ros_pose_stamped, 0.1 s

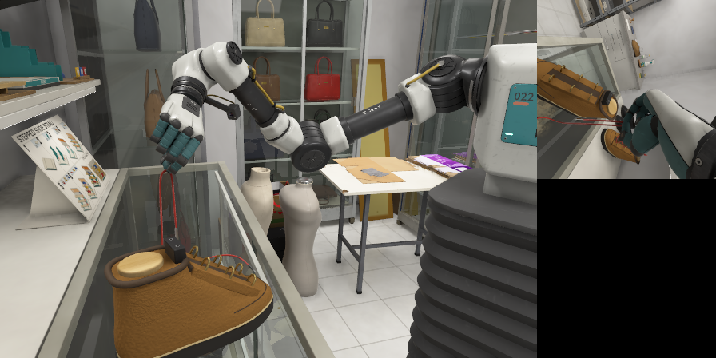R 588 -406 269, 57 -9 -82, 27 96 8, 0, tips 17 40 108, 19 51 108, 7 45 63, -10 43 56, -22 41 51. Base. Camera 867 133 446, -66 -68 -31, -72 70 0
pose: {position: {x: 0.5879, y: -0.4065, z: 0.2687}, orientation: {x: 0.144, y: 0.942, z: -0.002, w: 0.304}}
gripper: {position: 0.0000}
thumb: {thumb_x: 0.0175, thumb_y: 0.0398, thumb_z: 0.1076}
index: {index_x: 0.0192, index_y: 0.0507, index_z: 0.1083}
middle: {middle_x: 0.0069, middle_y: 0.0446, middle_z: 0.0632}
ring: {ring_x: -0.0098, ring_y: 0.0428, ring_z: 0.0557}
little: {little_x: -0.0217, little_y: 0.0415, little_z: 0.0508}
base: {forward: 0.0000, left: 0.0000, turn_left: 0.000}

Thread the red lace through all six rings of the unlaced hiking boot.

pose: {position: {x: 0.5878, y: -0.4066, z: 0.2688}, orientation: {x: 0.144, y: 0.942, z: -0.002, w: 0.304}}
thumb: {thumb_x: 0.0221, thumb_y: 0.0644, thumb_z: 0.0878}
index: {index_x: 0.0250, index_y: 0.0287, index_z: 0.0886}
middle: {middle_x: 0.0069, middle_y: 0.0447, middle_z: 0.0632}
ring: {ring_x: -0.0099, ring_y: 0.0430, ring_z: 0.0554}
little: {little_x: -0.0212, little_y: 0.0411, little_z: 0.0513}
